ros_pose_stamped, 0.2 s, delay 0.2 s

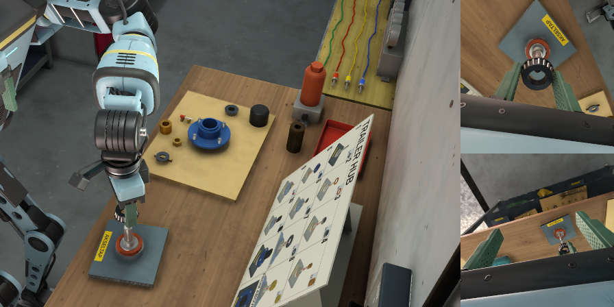R 285 -156 331, 0 0 -100, 0 100 0, 110. L 506 -96 146, 0 0 -100, -72 70 0, 47. Base. Camera 889 -693 992, -21 68 -70, 93 36 7
right_pose: {position: {x: 0.2854, y: -0.1557, z: 0.3308}, orientation: {x: 0.000, y: 1.000, z: 0.000, w: 0.000}}
right_gripper: {position: 0.1100}
left_pose: {position: {x: 0.5063, y: -0.0956, z: 0.1455}, orientation: {x: -0.388, y: 0.922, z: -0.001, w: 0.002}}
left_gripper: {position: 0.0469}
base: {forward: 0.0000, left: 0.0000, turn_left: 0.000}

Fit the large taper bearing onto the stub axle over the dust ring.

right_pose: {position: {x: 0.2853, y: -0.1557, z: 0.3307}, orientation: {x: 0.000, y: 1.000, z: 0.000, w: 0.000}}
left_pose: {position: {x: 0.5066, y: -0.0955, z: 0.1099}, orientation: {x: -0.388, y: 0.922, z: -0.001, w: 0.002}}
left_gripper: {position: 0.0404}
base: {forward: 0.0000, left: 0.0001, turn_left: 0.000}
